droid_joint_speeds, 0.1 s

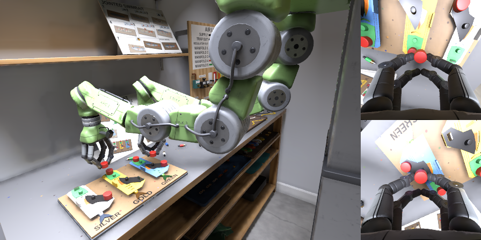R joints -34 16 46 54 115 154 94, 498 88 89, 0 0 -100, 58 82 0, 20, tips 19 -17 146, 18 18 146, -18 6 142, -18 -6 142. L joints 7 16 60 31 52 -137 -37, 599 260 89, -1 0 -100, -14 99 0, 21, tips 18 17 147, 18 -20 147, -18 -7 143, -18 7 143. Torso joints 669. Base. Camera -57 594 439, 59 -75 -29, -79 -60 -6

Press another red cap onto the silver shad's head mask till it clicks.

[0.01, 0.01, -0.01, 0.00, 0.01, -0.01, 0.00, 0.96, 0.000, 0.000, 0.000, 0.000, 0.000, 0.000, 0.000, 0.000, 0.000, 0.000, 0.000, 0.000, -0.01, 0.02, -0.02, -0.01, -0.01, 0.01, 0.00, 0.95, 0.000, 0.000, 0.000, 0.000, 0.000, 0.000, 0.000, 0.000, 0.000, 0.000, 0.000, 0.000, 0.000, -0.007, 0.119, 0.05]
